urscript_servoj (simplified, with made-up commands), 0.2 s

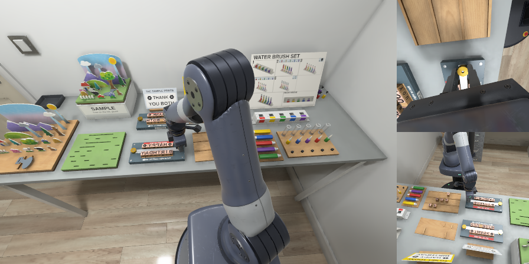R joints -28 40 94 -1 46 -74, 442 202 43, 0 -1 -100, -98 -21 0, 24. Torso joints 486. Base. Camera 17 149 685, 62 -5 -78, -7 -100 0
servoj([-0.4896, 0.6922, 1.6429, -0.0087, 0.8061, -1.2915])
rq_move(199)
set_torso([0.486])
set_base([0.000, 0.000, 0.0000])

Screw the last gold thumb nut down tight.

servoj([-0.4877, 0.6906, 1.6447, 0.0015, 0.8031, -0.7869])
rq_move(255)
set_base([0.000, 0.000, 0.0001])
